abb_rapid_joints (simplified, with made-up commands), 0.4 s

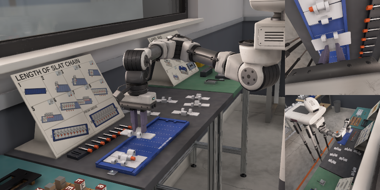R joints 22 99 -83 121 -78 91 8, 560 257 71, 0 0 -100, 100 1 0, 20. Torso joints 617. Base. Camera 39 1139 477, 48 -83 -28, -87 -48 -5
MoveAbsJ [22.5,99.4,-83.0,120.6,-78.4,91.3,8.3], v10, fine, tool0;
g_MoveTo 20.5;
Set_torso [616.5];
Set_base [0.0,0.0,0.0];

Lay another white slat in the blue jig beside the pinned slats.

MoveAbsJ [19.1,98.4,-85.8,119.8,-80.8,89.5,10.5], v80, fine, tool0;
g_MoveTo 9.5;
Set_base [-0.1,0.1,0.0];
